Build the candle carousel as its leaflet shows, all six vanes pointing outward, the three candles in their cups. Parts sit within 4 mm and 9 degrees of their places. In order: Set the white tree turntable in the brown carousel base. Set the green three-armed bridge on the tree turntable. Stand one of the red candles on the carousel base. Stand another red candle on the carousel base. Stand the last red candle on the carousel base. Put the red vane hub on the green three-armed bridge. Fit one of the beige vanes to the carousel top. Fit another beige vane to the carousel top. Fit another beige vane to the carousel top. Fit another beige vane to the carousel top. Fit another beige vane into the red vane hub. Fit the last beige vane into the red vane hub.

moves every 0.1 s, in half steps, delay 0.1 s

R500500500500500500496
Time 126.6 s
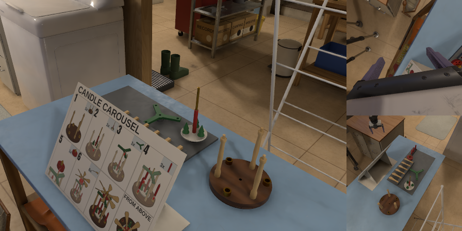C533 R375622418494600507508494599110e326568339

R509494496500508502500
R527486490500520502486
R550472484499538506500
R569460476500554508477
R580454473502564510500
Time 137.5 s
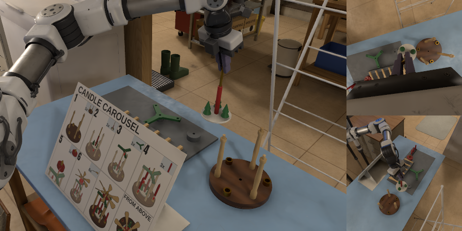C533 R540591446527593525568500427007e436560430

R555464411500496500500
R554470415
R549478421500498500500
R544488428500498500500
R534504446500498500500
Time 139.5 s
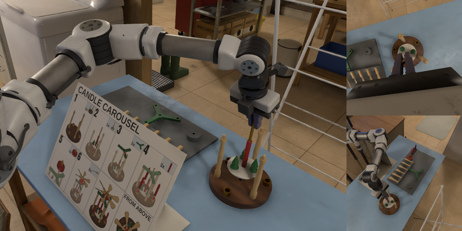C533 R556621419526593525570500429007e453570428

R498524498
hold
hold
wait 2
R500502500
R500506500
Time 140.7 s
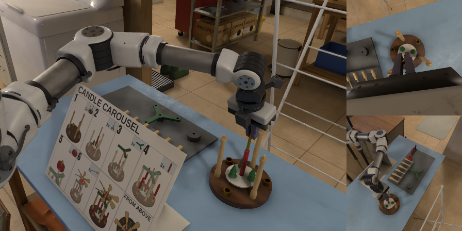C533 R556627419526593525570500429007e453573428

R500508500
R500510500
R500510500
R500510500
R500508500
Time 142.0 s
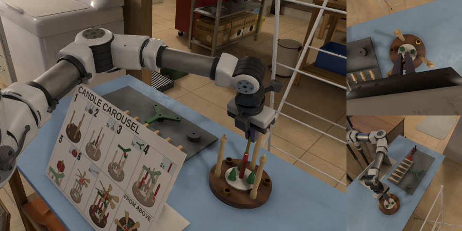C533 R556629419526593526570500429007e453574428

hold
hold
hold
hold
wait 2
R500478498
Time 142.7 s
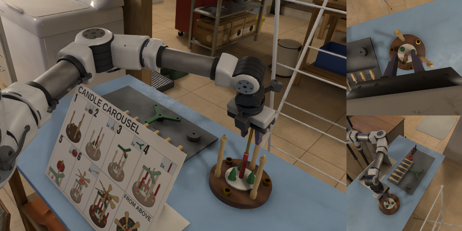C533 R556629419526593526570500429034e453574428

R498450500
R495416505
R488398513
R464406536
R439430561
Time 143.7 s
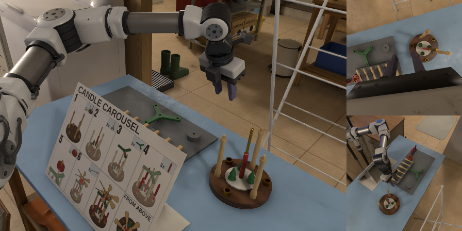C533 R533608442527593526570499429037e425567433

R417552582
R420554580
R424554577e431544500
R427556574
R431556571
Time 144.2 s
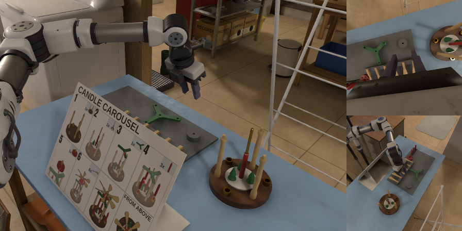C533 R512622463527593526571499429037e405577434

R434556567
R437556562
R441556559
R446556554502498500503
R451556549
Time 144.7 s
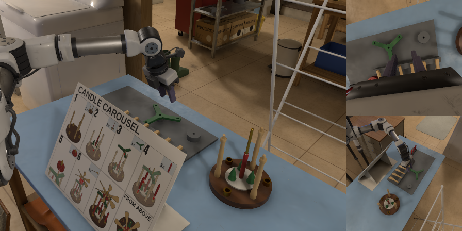C533 R496637480527593526571499429037e394586432

R458558543
R464560536
R471560528
R482554520
R488544511
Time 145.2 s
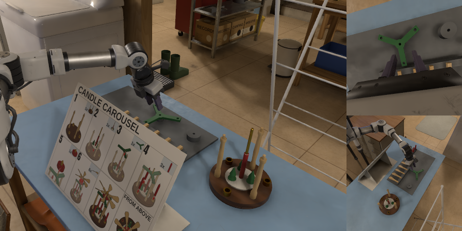C533 R486652490527593527571500430040e391594430

R496526503
hold
R500500500
hold
hold
Re503472504
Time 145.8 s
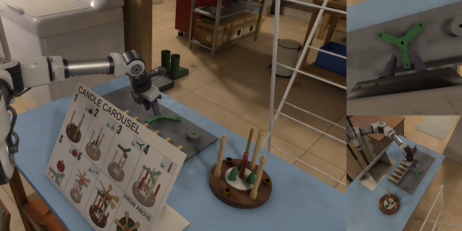C533 R485657491527593527571500430040e391596430

Re507444507
R500500500
Re513424503
Re526408505
Re527412501
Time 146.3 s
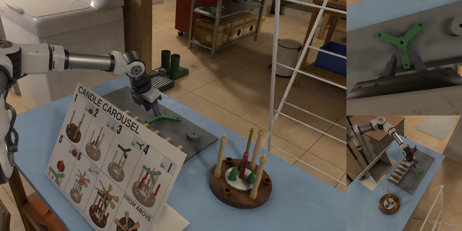C533 R486657491527593527571500430040e394578431

Re528430498
R498500500e522450498
R498500500e510478498
hold
hold
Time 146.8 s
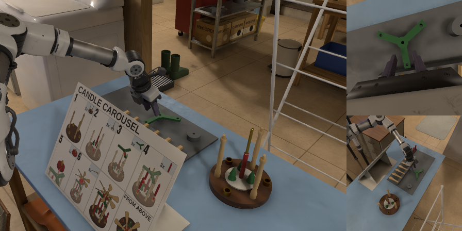C533 R485657491527593527571500430040e398568431

R500504500
R500522502
R500544502498502500500
R500552502
R500544500
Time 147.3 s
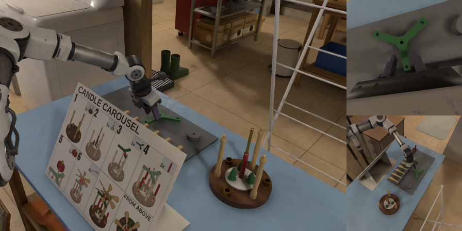C533 R485665491527593526571499429040e399573432

R500524500
hold
hold
R500500500500500500460
hold
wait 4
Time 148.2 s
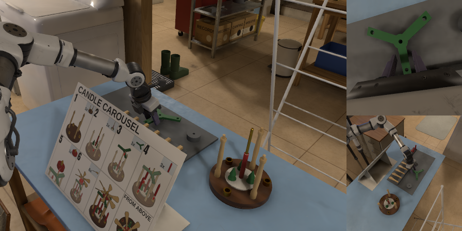C533 R485668491527593526571499429035e399575432

hold
hold
hold
hold
R500484500
R500466500
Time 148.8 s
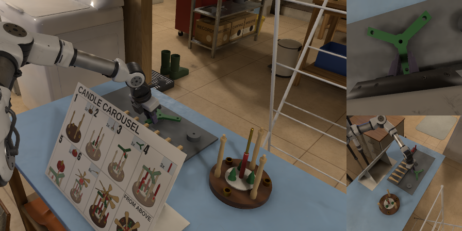C533 R485668491527593526571499429019e399575432

R502442498
R508426490500504500500
R525408472500514500500
R546400454500526500500
R562406434500536500500
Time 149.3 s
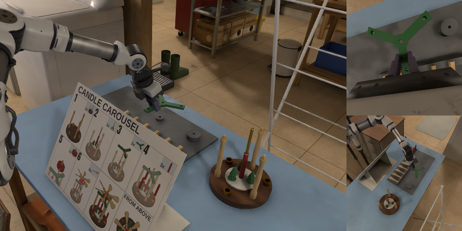C533 R490646486529593524564500423019e398563429

R572418422500542500500
R576430415500544500500
R580436412498546500500
R582442410498548500500
R583448407500548500500
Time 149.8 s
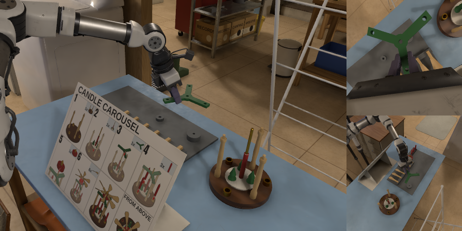C533 R510627463536593510528500404019e404557429

R583452407500548500500
R582456410500548500500
R576460415498546498500
R573466418498544498500
R569470420500542500500
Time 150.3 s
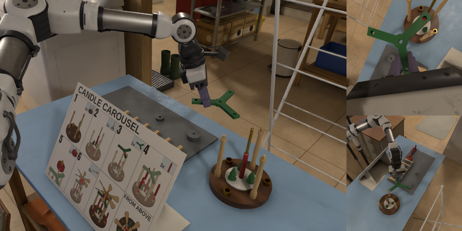C533 R531616440537593494486499401019e419558431

R568476423502540500500
R563486428500536500500
R554500436500532498500
R538518456500524498500
R521532475500512500500
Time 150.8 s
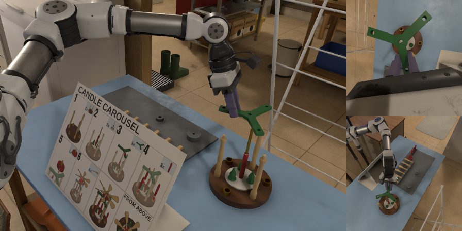C533 R545615422534593484456500410019e434561430

R509524492500504500500
R502510498
hold
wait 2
R500502500
R500506500
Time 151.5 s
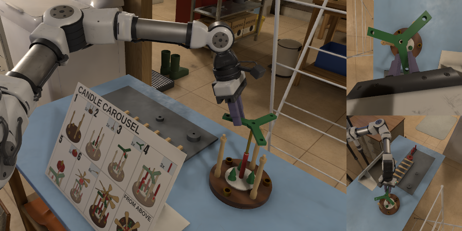C533 R546618421534593483455500411019e436562431

R500508498498500500500
R502508498
R500508500
R500510500
R500512500
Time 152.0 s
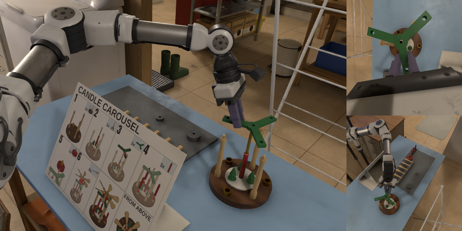C533 R546620421533593482455499411019e436564431

R500512500
R500510498500494500500
R499508496500488500500
R497508496500486500500
R497510496500488500500
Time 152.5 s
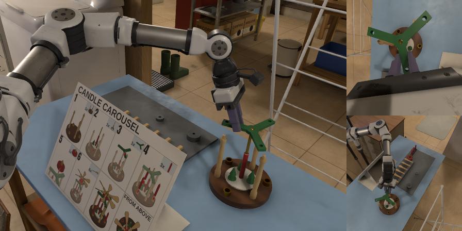C533 R546623421534593484458499409019e435564431

R497510496500488500500
R499510496500486500500
R499510496500486500500
R499510496500488500500
R499510496500488500500e499486496
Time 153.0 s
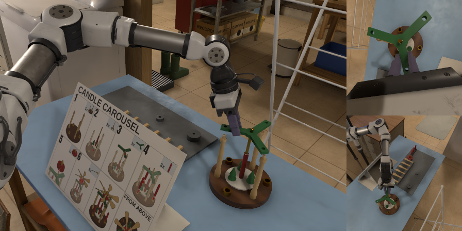C533 R546625420536593488471499404019e434562431

R499510496500488500500
R499508496500490500500
R500510498500492500500
R500510498
R500510500500498500500
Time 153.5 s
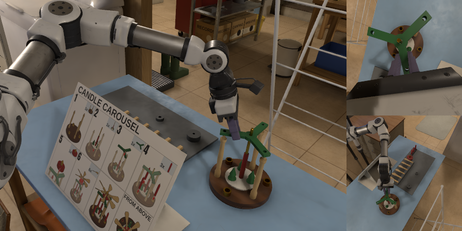C533 R546628419537593492480499402019e434560430

R500510500
R500512500
R500512500
R500512500
R500510500
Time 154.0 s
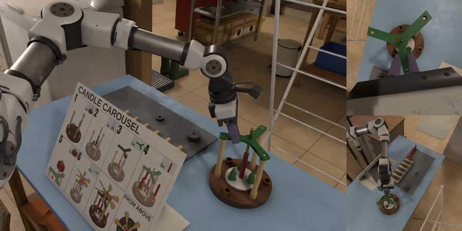C533 R546631419537593492480499402019e435561430

R500510500
hold
R500500500
hold
hold
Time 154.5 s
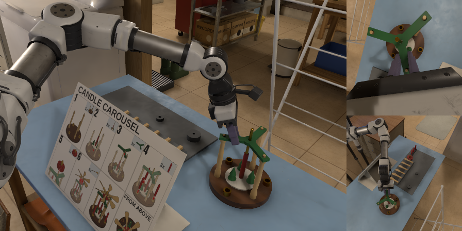C533 R546632419537593492480499402019e435561430

hold
hold
hold
R500500500500500500521
hold
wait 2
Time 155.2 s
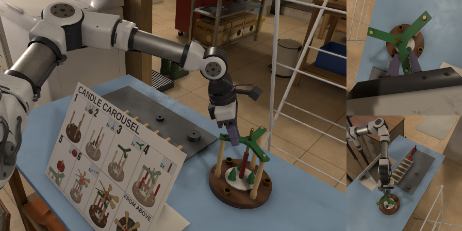C533 R546632419537593492480499402040e435561431

hold
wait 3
R498476500
R491454506500498500500
R459448529500486500500
R423458553500476500497e417490505
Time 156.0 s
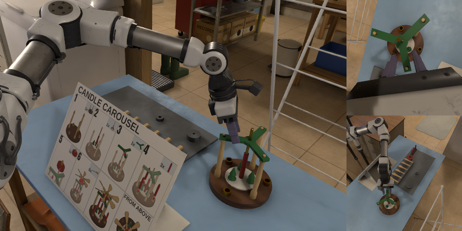C533 R544625420537593492481499402040e431557430

R400476570500468500500e395500505
R391496575500466502500
R389506578500466502500e396500491
R389510576500466502500e398524492
R389516576498464500500
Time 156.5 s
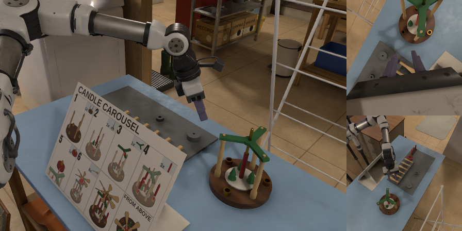C533 R521622437537593503508500400037e408557430

R389518578498464502500
R389518578500466502500
R389520574500466502497
R391522573500466500500
R393522575500466500500
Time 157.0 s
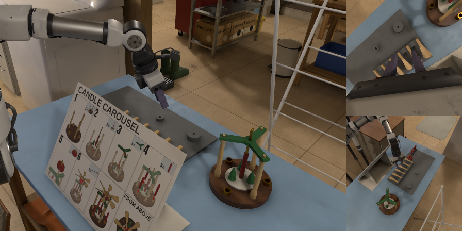C533 R488627459534593515541499409037e381560422

R396522572500466502496
R398520568500468502500
R401520567500470502500
R405520564500470502500
R410520561500472500500
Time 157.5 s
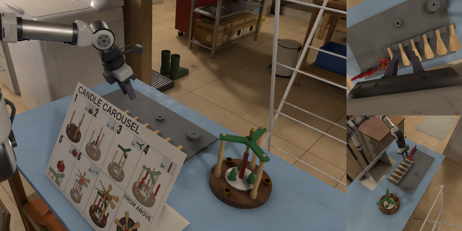C533 R462632477527593523566500425032e369562415

R412520559500472500500
R414520556500474500497
R419520553500474502500
R425520550500476502500
R432520547500478500500
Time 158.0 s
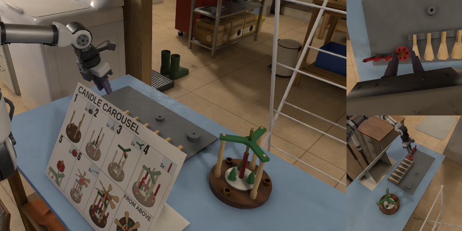C533 R439638492521593529582500443032e363565412

R443522538500482500500
R457522527500486502500
R477512515
R493504506
hold
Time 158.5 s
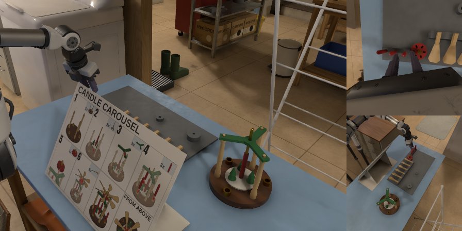C533 R428642500517594531588500453029e363568412

R500500500
R500502500
R498518502
R497538507502500500500
R499554506
R500560502
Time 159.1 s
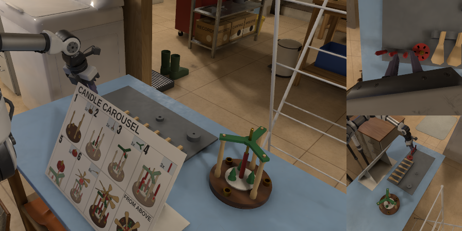C533 R428649501517593532588500453029e363572413

R500552500
R500540500
R500522500
hold
hold
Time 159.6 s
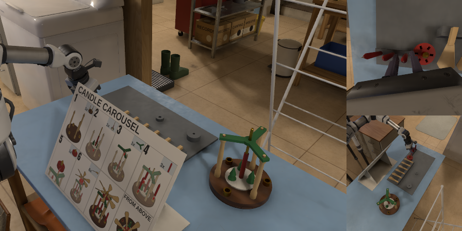C533 R428658501517593532588500453029e363576414

R500498498500498500471
hold
R500500500
hold
hold
hold
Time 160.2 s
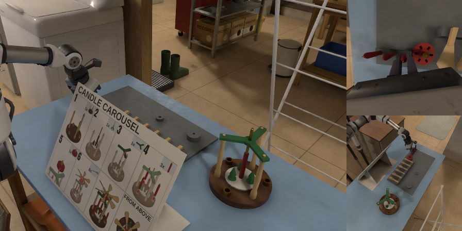C533 R428657501516593532589500454013e363576414

hold
hold
R500484500
R500466500
R505444497
R514432489500502500500
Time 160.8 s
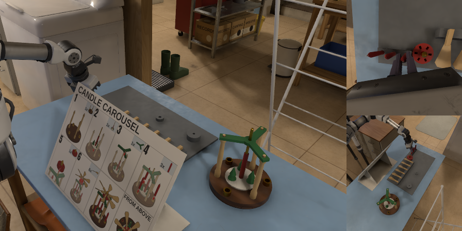C533 R428651501517593532589500454013e363572414

R542430465500504500500
R570438441498504500500
R589454425498506500500
R598472419
R601486416500506498500
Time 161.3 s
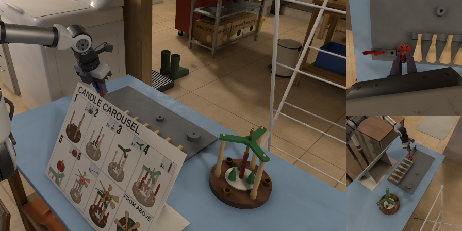C533 R446637485518593531587500451013e366560413

R601492416500506500500e532482518
R601498416500506500500e532514528
R601502416498506500500e537518533
R599506416498506500500
R602506418500506500500
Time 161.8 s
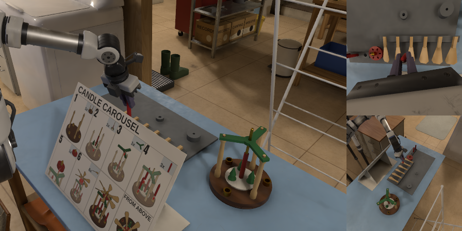C533 R472636463519593530584500446013e376560420

R599510416500506498500
R600510418500506498500
R596510419500506500500
R594510422500506500500
R593510424500506500500
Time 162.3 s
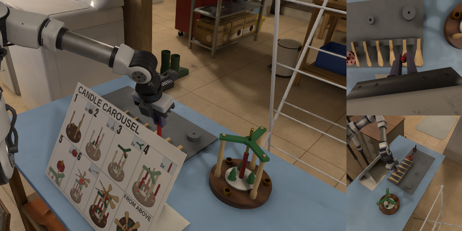C533 R498639442521593529581500442013e398560428

R589510427500506500500
R586512429500506500500
R584512430500506500500
R580510433
R577510435500504498500
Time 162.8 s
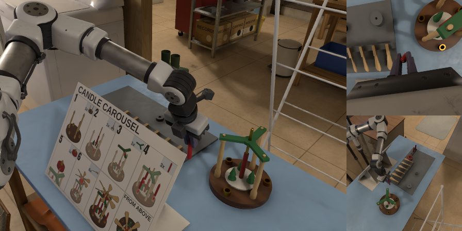C533 R520642423522593528578500438013e424562432

R575512438500506498500
R572512442
R566512446500504500500
R561514449500504500500
R547520460
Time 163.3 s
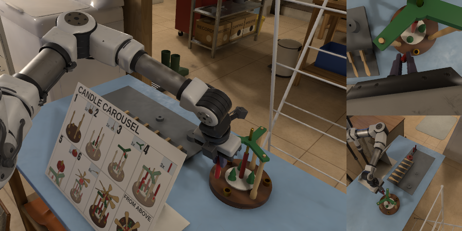C533 R537645409523593527576500435013e442565430

R531522473
R516516487
hold
hold
hold
R500502500500502500500
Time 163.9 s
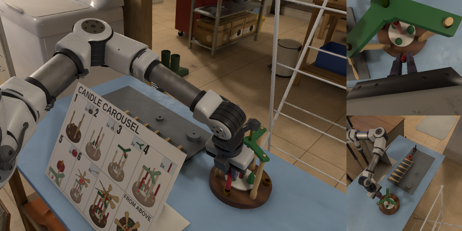C533 R543649404524593527576500435013e451569428

R500504500
R500508502
R500508502
R502508500
R502508498
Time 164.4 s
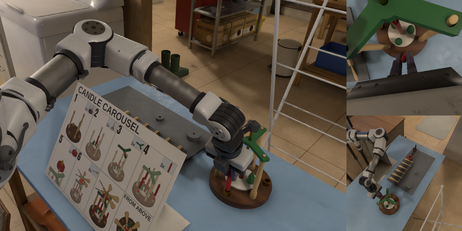C533 R543650404524593527575500434013e451570428

R500510500
R500510500
R500508500
R500508500
R500510500
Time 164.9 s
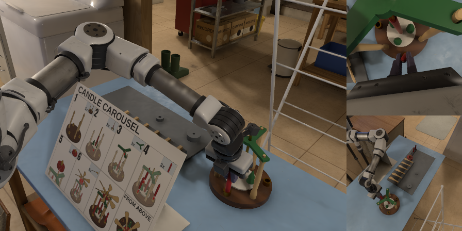C533 R543653404524593527575500434013e452571428

R500510500
R500510500
R500510500
R500500500
hold
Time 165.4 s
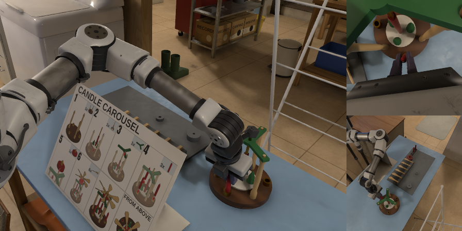C533 R543654404524593527575500434013e452572428

hold
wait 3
R500500500500500500516
hold
hold
hold
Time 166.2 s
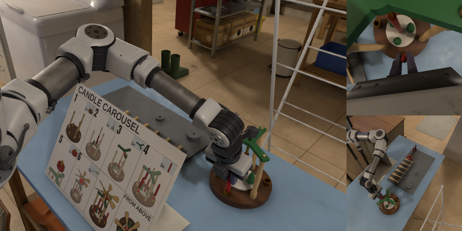C533 R543654404524593527575500434028e452572428

hold
hold
R500476500
R498446500
R496410503
R489388508
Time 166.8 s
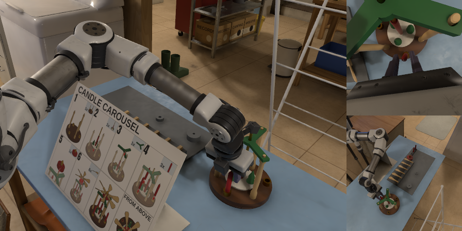C533 R543647404524593527575500434029e450566428

R470384524500498502500
R450396543498496502500e430464508
R429418562496494503500e408494519
R413440575496494503500e393502518
R403462583496494503500e386500511
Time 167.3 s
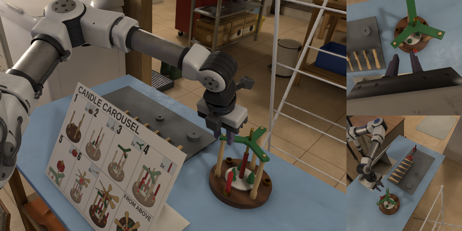C533 R531620414522594526577500436029e429559430

R399478584496494503500
R397492584497492505500
R397500586497492505500
R397506586495494503500
R397510586495494503500
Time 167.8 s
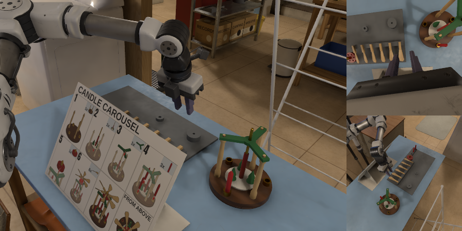C533 R504616437518595525581500441029e400560429

R399516586496492503500
R399520584497492505500
R400522582496494503500
R402522581496494503500
R404522581496494503500
